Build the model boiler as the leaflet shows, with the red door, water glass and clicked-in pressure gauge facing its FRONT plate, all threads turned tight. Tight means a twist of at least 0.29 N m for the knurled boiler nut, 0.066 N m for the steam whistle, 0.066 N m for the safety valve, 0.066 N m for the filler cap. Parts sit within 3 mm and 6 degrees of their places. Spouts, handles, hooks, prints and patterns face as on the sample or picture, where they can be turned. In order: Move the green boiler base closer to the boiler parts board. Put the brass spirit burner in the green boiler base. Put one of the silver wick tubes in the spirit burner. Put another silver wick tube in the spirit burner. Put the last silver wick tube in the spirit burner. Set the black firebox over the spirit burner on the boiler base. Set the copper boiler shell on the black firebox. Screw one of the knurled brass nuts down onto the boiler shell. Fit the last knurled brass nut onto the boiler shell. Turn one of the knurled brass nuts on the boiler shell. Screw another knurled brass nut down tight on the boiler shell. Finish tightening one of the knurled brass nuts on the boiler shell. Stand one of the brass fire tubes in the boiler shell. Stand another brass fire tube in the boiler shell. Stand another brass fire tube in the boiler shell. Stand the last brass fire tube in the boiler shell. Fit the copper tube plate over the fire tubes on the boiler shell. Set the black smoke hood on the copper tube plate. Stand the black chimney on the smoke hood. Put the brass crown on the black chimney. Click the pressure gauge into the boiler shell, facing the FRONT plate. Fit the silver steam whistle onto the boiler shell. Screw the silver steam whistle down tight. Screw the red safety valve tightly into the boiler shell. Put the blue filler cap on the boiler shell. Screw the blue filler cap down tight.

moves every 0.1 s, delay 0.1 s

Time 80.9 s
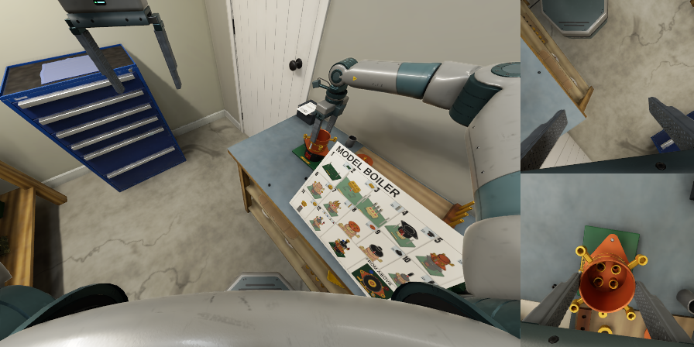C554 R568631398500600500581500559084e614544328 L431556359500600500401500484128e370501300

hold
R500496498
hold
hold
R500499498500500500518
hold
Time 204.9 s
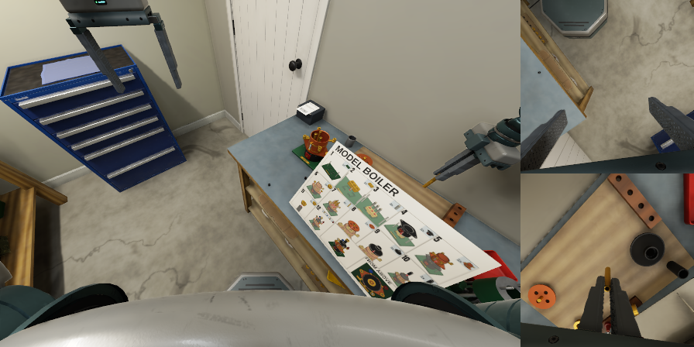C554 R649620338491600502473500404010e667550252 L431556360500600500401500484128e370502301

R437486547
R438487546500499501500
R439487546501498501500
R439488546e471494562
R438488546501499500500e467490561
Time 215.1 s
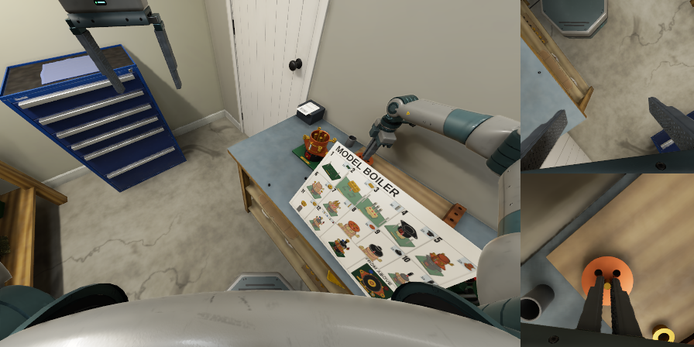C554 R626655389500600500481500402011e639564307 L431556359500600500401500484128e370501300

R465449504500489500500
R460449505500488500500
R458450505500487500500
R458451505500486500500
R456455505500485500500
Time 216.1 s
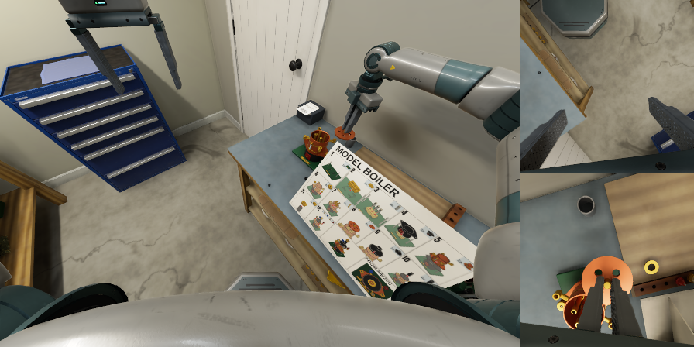C554 R588619395501600500525500403011e629547318 L431556359500600500401500484128e371501300

R448497506500483501500e467498523
R457501504500486501500
R472505503501491500500
R485507502501495500500
R495507499
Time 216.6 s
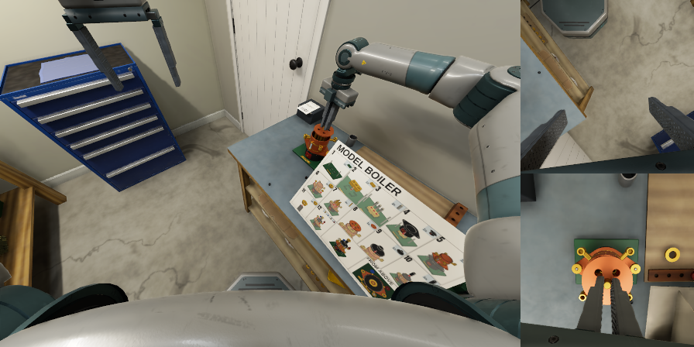C554 R568618397500600500546500411011e617545327 L431555359500600500401500484128e371501300

R499503498500499500500
hold
hold
R500498499
hold
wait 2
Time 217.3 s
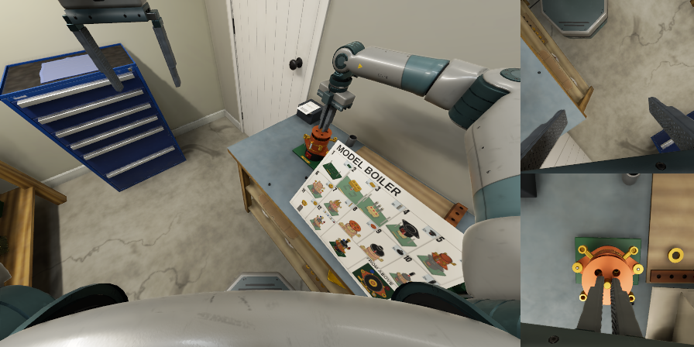C554 R567620398500600500547500412011e616546327 L431555359500600500401500484128e371501300

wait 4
R501498498
hold
hold
hold
R500499499500501500500
R500500499500502500500
R500501499500502500500
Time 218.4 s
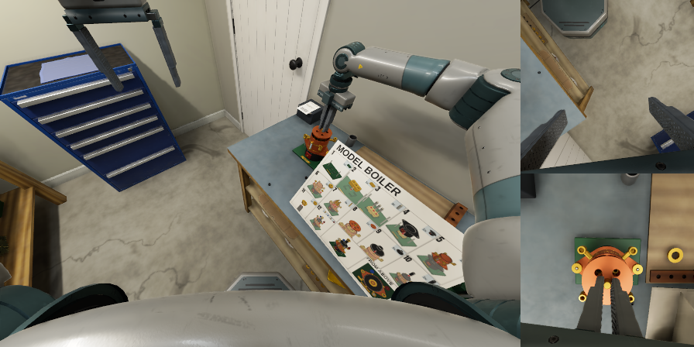C554 R568620397500600500547500412011e616546327 L431555359500600500401500484128e371501300

R500501498
R500502498
R500504498
R500506499
R500507499
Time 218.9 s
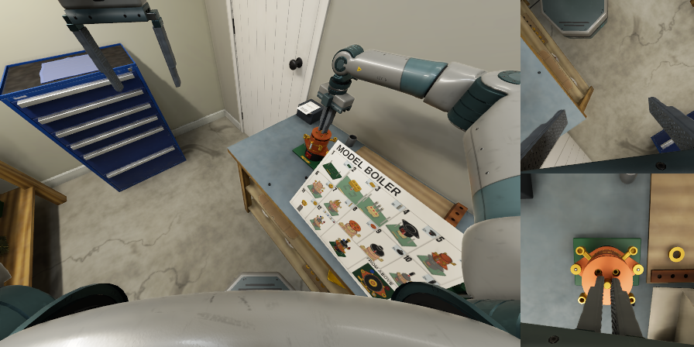C554 R568622397500600500546500411011e616547327 L431555359500600500401500484128e371501300

R500506499
R500505498
R499503498
hold
hold
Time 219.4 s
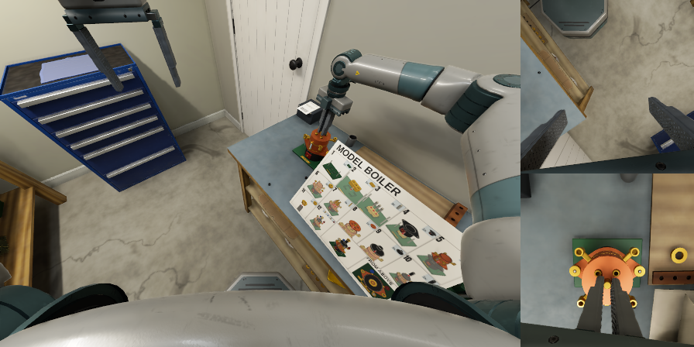C554 R568625398500600500546500411011e616549328 L431555359500600500401500484128e371501300

hold
R500505498
R500508498
R500509498
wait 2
R500495498
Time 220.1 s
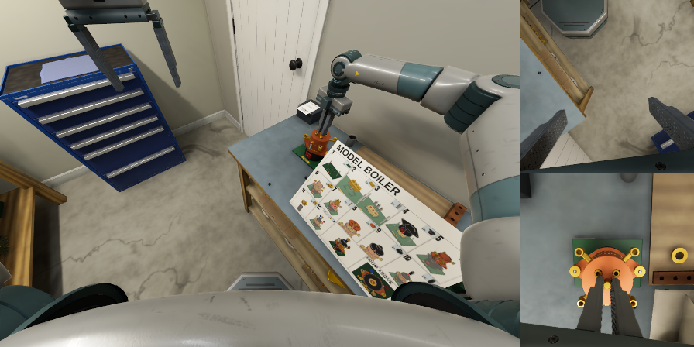C554 R568625398500600501545500411011e616549328 L431555359500600500401500484128e371501301

R500483498
R500481498
R499486498
R500498497
R500505498
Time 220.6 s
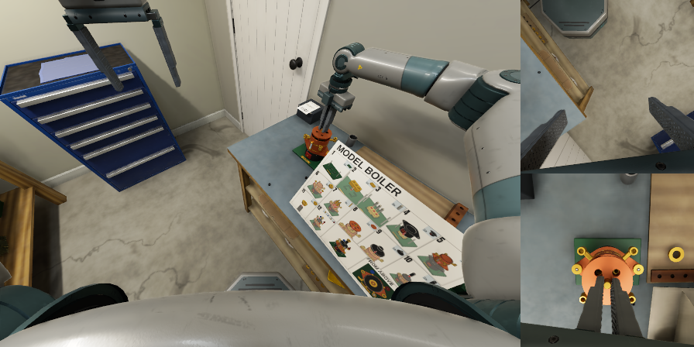C554 R567621397500600500546500411011e616547327 L431555359500600500401500484128e371501300

R501508500
R500508500
R500506499
R500504498
R500502498
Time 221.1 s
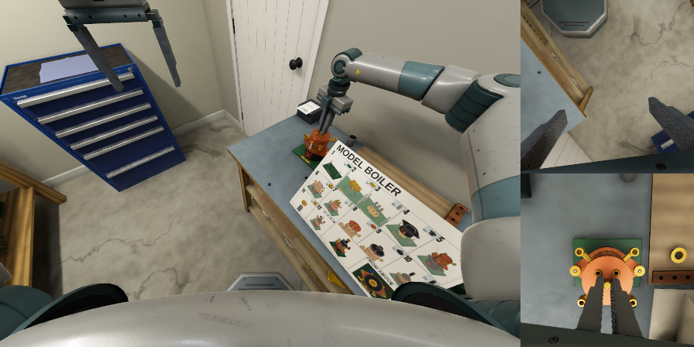C554 R567624397500600500546500411011e616549327 L431555359500600500401500484128e371501300

hold
hold
hold
R500505498
R500508498
R500509498
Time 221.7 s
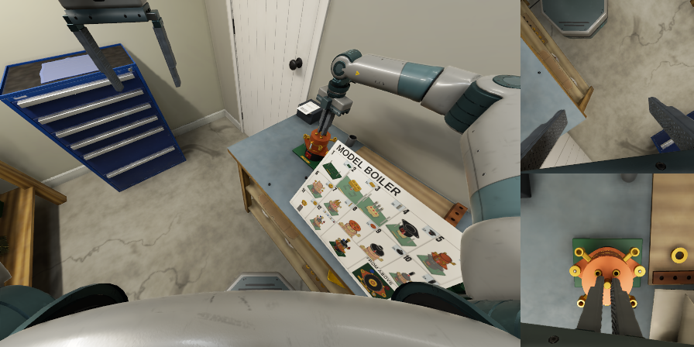C554 R568625398500600500546500411011e616549328 L431555359500600500401500484128e371501300

hold
hold
R500503498
R500500498500500500510
R500499498500500500507
hold
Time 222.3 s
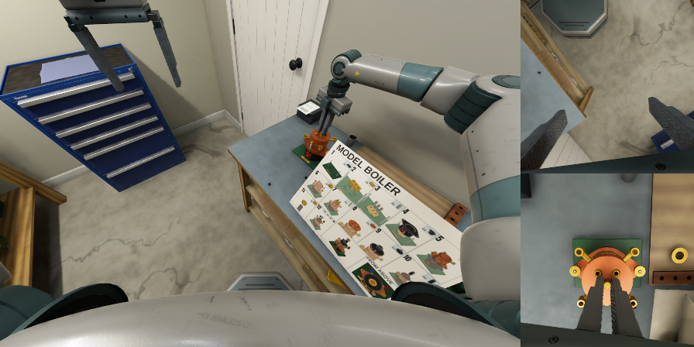C554 R568625398500600500545500411011e616549328 L431555359500600500401500484128e371501301

hold
R500497498
hold
hold
hold
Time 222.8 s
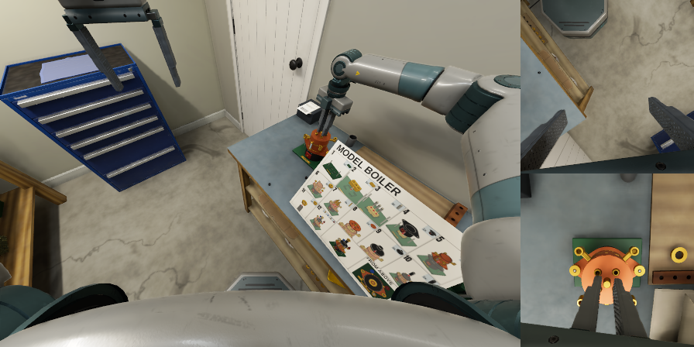C554 R567625397500600500545500411018e617549328 L431555359500600500401500484128e371501300

hold
R502490498
R504481495
R510475489
R517477480500499500505
R530484468499498500500
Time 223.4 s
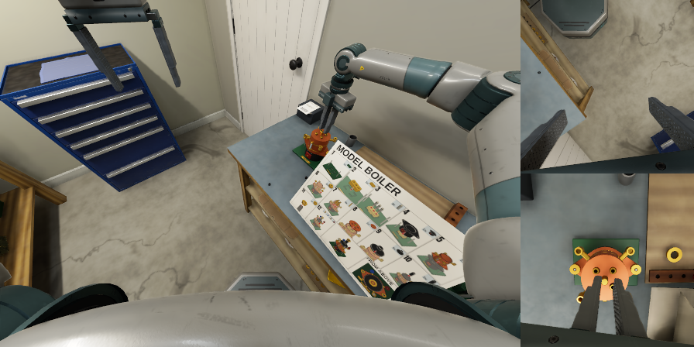C554 R569620396500600501546500411018e619547326 L431555359500600500401500484128e371501300

R540493458499497501503
R548502450500497501500
R551508446500497500503e549503453
R552513445499496500500e546505450
R551516445499496500503e542506448
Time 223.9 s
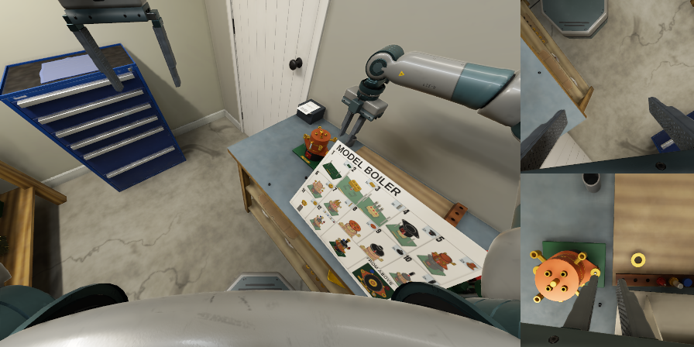C554 R584617380500600501549501413029e639545309 L431555359500600500401500484128e371501300

R551518445499497500500
R551518446499497500503
R551518446499497500500
R551518446499496500503
R550518445
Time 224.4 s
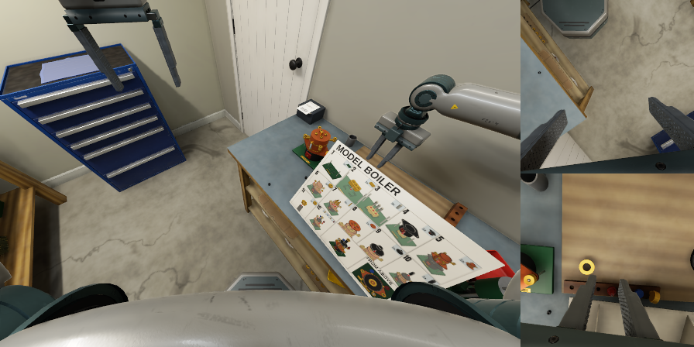C554 R608624356500600501553501415035e657549282 L431555359500600500401500484128e371501300

R550518446500497500503
R550518446500497500500
R550517446500496500503
R550517446499496499500
R549517448500497499500
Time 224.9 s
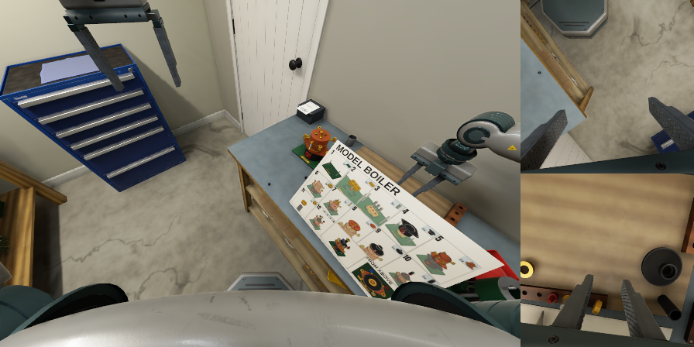C554 R634634329499600500558501419044e667551251 L431555359500600500401500484128e371501301

R542515454500497500500
R534513463500498500500
R522513476e499502478 Le501500501
R512514486499499499503
R504509495
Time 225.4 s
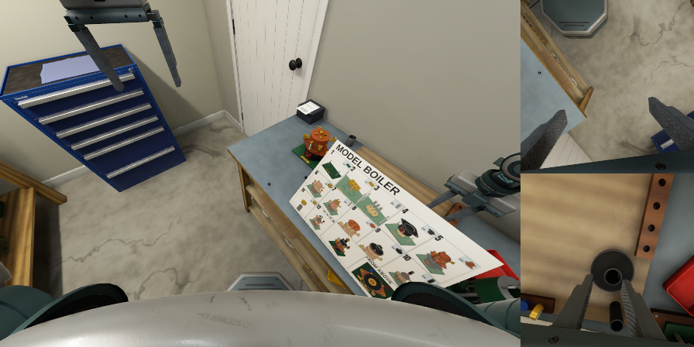C554 R652642310499600500562501421044e668550230 L431555360500600500401500484128e371501301

hold
hold
hold
hold
hold
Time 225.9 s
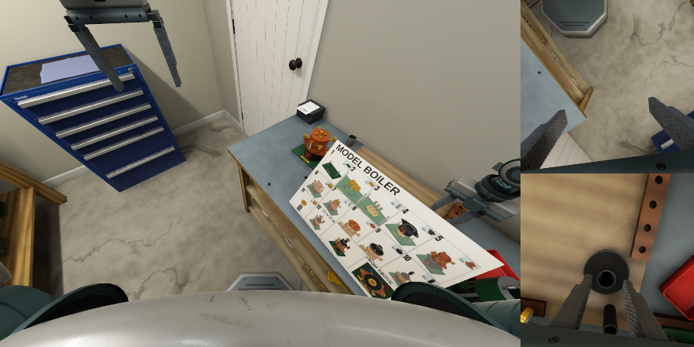C554 R653644309500600500562500422047e668551229 L431555360500600500401500484128e371501301

R500499499
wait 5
R498499499
hold
hold
hold
R499507500
R499515500
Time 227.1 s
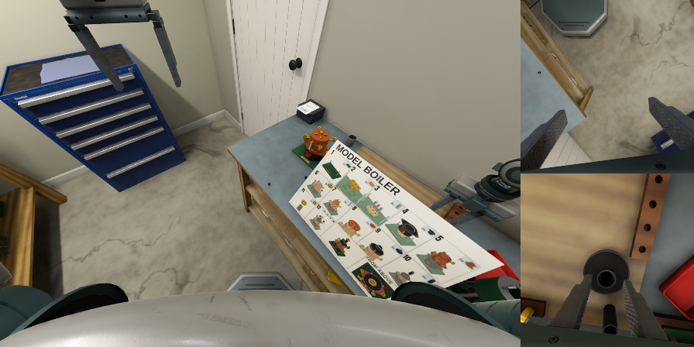C554 R653644309500600500562500422047e668551229 L431555360500600500401500484128e371501301

R499520500
R499518500
R499511500501500500500
R499504499
hold
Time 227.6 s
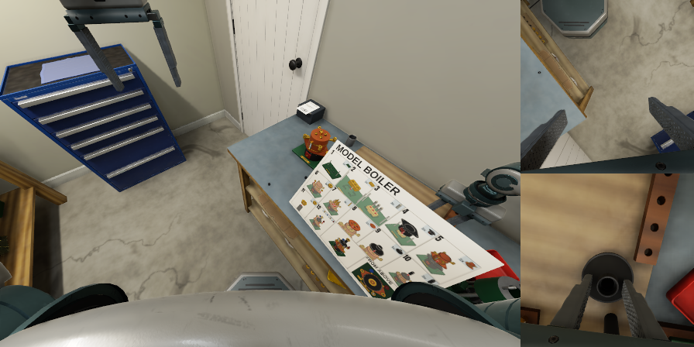C554 R653652309500600500562500422047e668551232 L431555360500600500401500484128e371501301

R499498499500500500495
hold
R499499500500500500495
R500499499500500500495
R500499499500500500495
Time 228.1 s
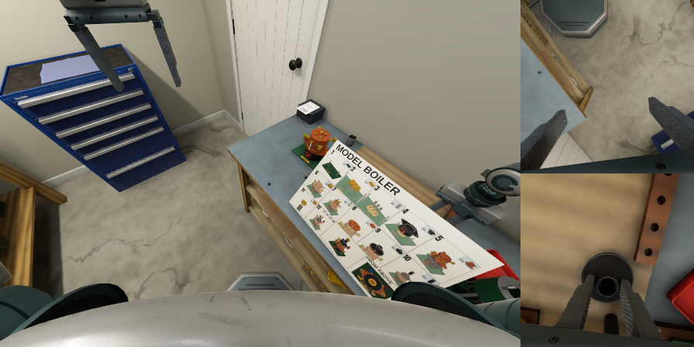C554 R653652309500600500562500422037e668551232 L431555360500600500401500484128e371501301

R499499499500500500495
R499499499500500500495
R499499499500500500495
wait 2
R498489499
R497480501
R491470508
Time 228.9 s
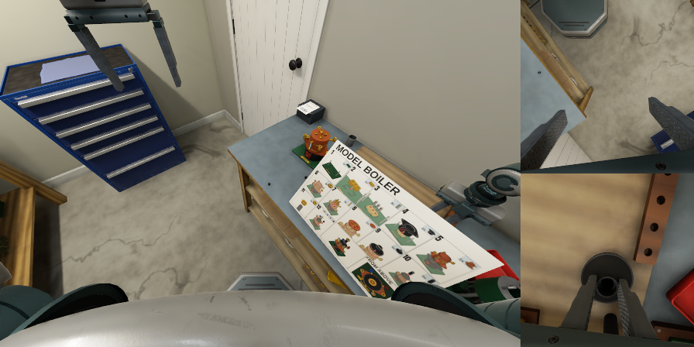C554 R653652309500600500562500422033e668551232 L431555360500600500401500484128e371501301

R483465516501499500500
R472466528500498500500
R462470537500497500500
R455474545500496499500
R452475548500495500500
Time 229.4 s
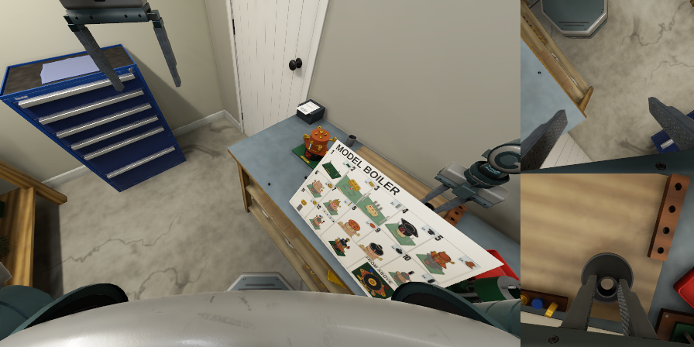C554 R644638319500600500564500423033e668551239 L431555360500600500401500484128e371501301

R451475549500495500500
R451475548500496500500e488495565
R451475548501496500500e484493564
R451475548501496500500e479492563
R452476549501496500500e476491562
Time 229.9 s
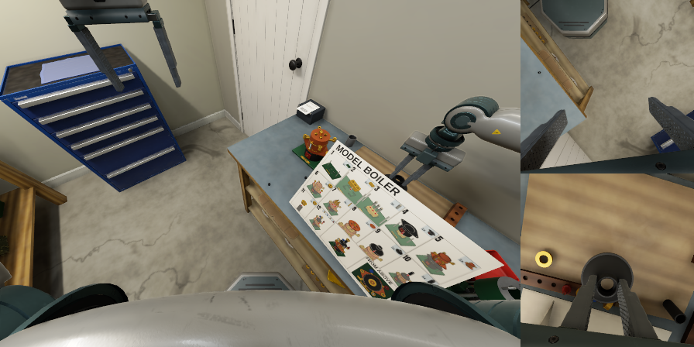C554 R625629338500600499569499427033e663550267 L431555359500600500401500484128e371501301

R451475549501496500500
R451475549501496500500
R451475549501496500500
R451476549500495500500
R451478549500495500500
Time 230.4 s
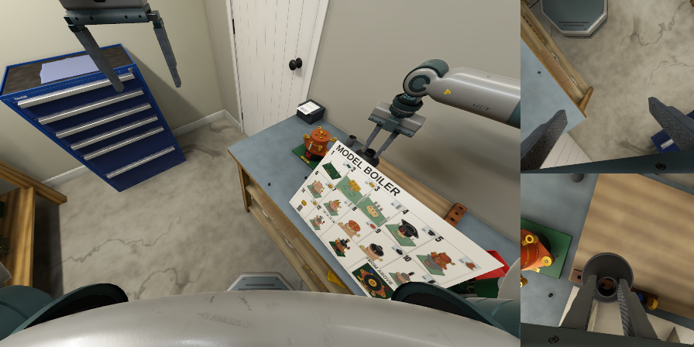C554 R601617364500600500573500432033e650546294 L431555359500600500401500484128e371501300

R450481549501495500500e452491554
R450486549501496500500e450491549
R452491547501496500500
R456496543501497500500
R466503534501497500500
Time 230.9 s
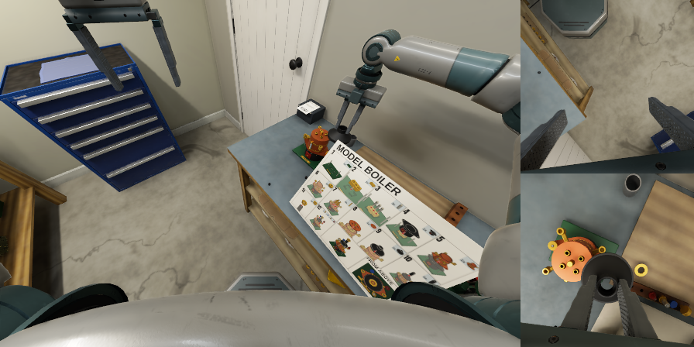C554 R580610384500600499578500437033e629541318 L431555359500600500401500484128e371501300

R476510524
R488517513501499500500
R495519506
R499514502501499500500
hold
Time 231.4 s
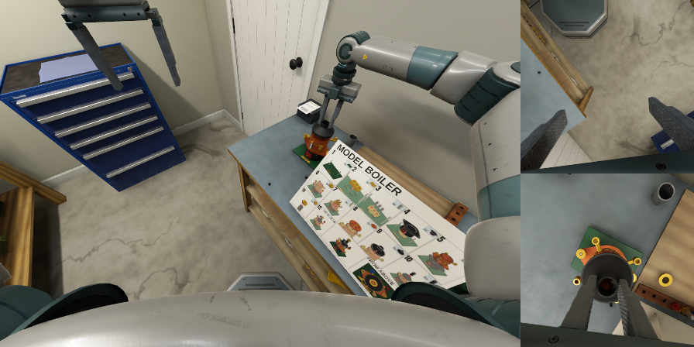C554 R568615398500600500580500440033e617544327 L431554359500600500401500484128e371500300

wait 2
R500498498
hold
R500499499
R500500499
R500503499
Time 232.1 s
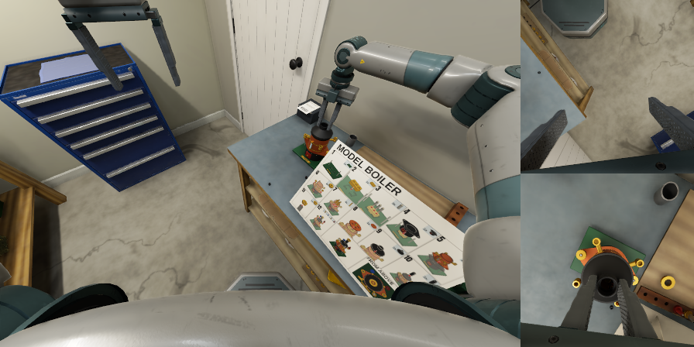C554 R568617398500600500580500440033e616545327 L431554359500600500401500484128e371500300

R500505499
R500506499
R500505499
R500504498
hold
